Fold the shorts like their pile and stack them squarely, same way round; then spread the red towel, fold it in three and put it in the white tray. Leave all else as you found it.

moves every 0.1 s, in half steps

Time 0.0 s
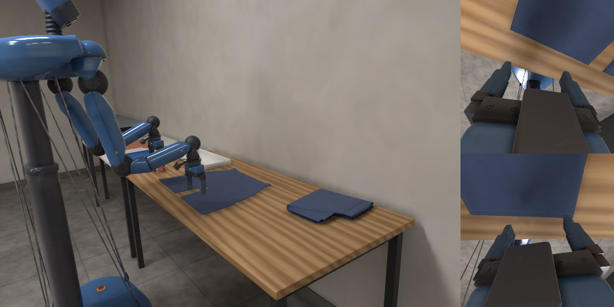C515 R453645613500600500568500427094e378601588 L388630703500600500568500427094e318597674

hold
R504494498500502500500
R513486494501504498500
R522476490501506498500
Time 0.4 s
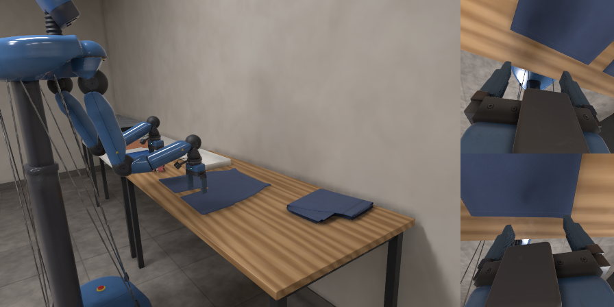C515 R454643612501600500567500425094e379601589 L388631703500600500568500427094e318597674

R531468486501510498500
R541460480502512497500
R551454476503514495500
R558448476505518496500
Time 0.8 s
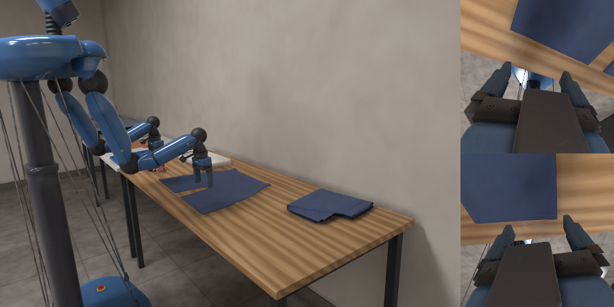C515 R464633607504600502559500419094e386599589 L388631703500600500568500427094e318597674

R563446474505518496500
R566450473503518495500
R566454473503518495500
R569456473502518492500
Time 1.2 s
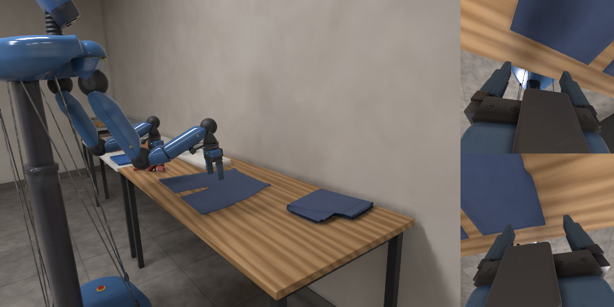C515 R479622601508600505547500412094e400594589 L388631703500600500568500427094e318597674

R571458474502518489500
R572460475502518489500
R574460476503516488500
R577462475503516488500
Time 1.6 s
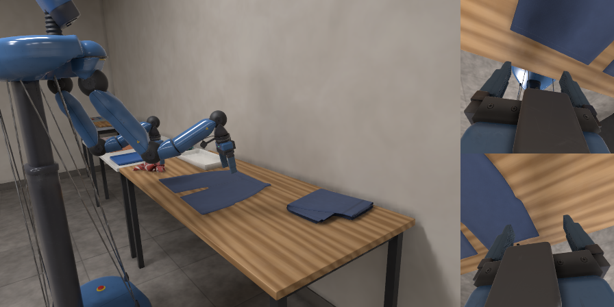C515 R496614596517598505534499406094e411588587 L388631703500600500568500427094e318597674

R577462475503518490500
R578464476503518490500
R580466477503516488500
R580466477503516488500
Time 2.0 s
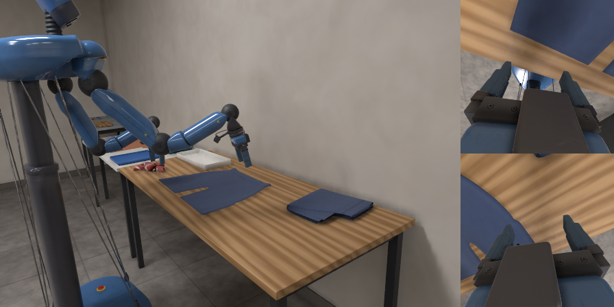C515 R514606590525597504522499402094e423579586 L388631703500600500568500427094e318597674

R580468477503518488500
R581470480503518488500
R578474480502516489500
R573478482502514489500
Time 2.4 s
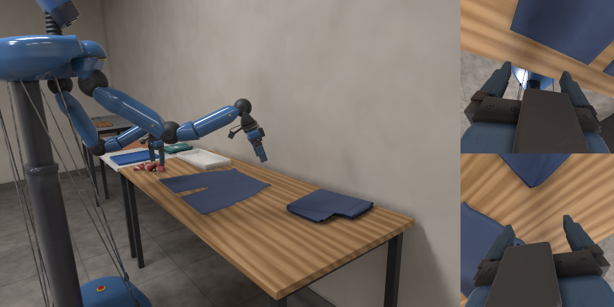C515 R532600586533594502509499400094e434567584 L388631703500600500568500427094e318597674

R562484485501512491500
R546488487501510494500
R534492492501506494500
R521494496
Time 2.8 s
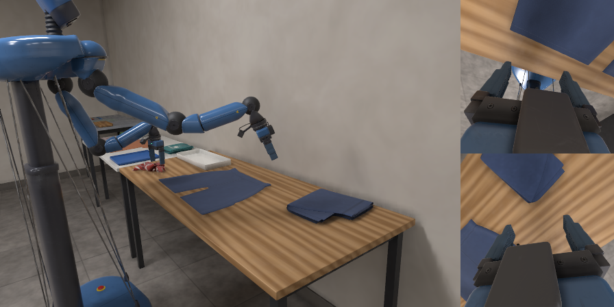C515 R542598583537593501502500400094e441557583 L388631703500600500568500427094e318597674

hold
hold
R499500502500502500500
hold
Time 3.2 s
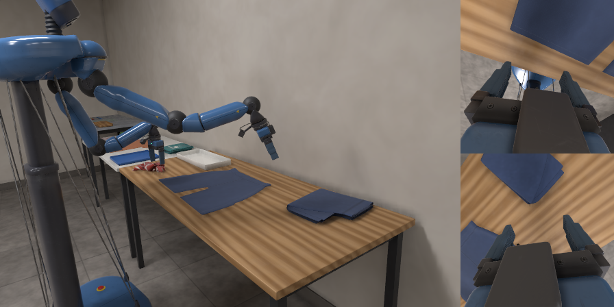C515 R542597583537593501501500400094e441556583 L388631703500600500568500427094e318597674

R499500502500500500496 L499498497500500500496
R493502508 L501496491501504498500
R488502516500502500493 L503492483500510496493
R483504525500506500500 L507488472502516492500
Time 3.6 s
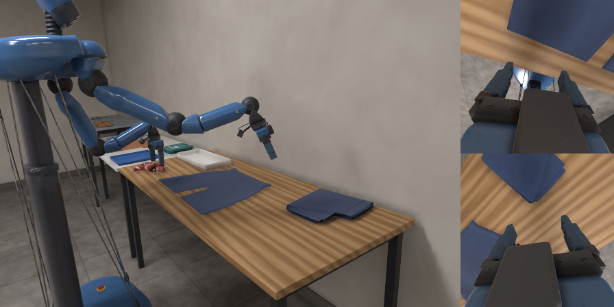C515 R541598586538593500500500400087e440558584 L389629700502600500564499423087e317597673

R477506535501508498496 L508484463503520490496
R472508544499508497500 L510480455502524489500
R470508548498510499496 L511478449501528487496
R470510552500510500500 L511478444503530488500
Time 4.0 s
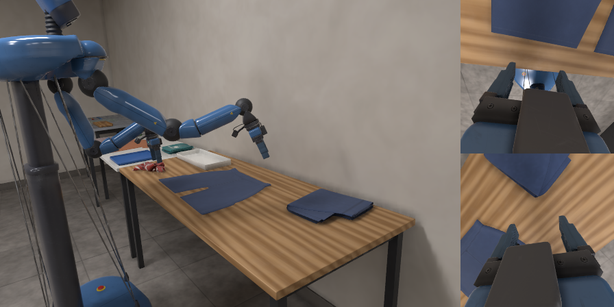C515 R535599594538592497494500400079e435565589 L391626691511599501550496414079e314599670

R470508552501510498497 L513478445504530486497
R467510553501510498500 L514476443502530485500
R467510553498510499496 L512476442501530487496
R468508551498510499500 L511476444503530488500
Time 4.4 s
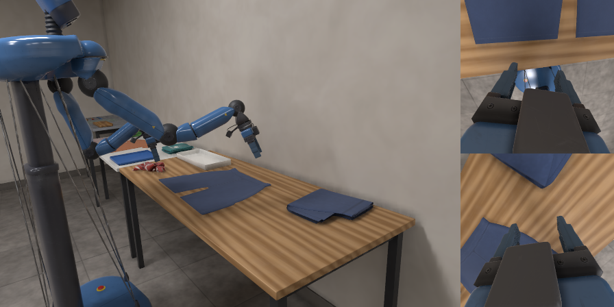C515 R527602608539592494485500401072e430571596 L394620676522597499525494403072e312600666

R468508551500510500497 L513478445504530486497
R468510551501510498500 L514478443502530485500
R469510554501508498496 L512476442501530487496
R467510553498508499500 L512474442503530488500
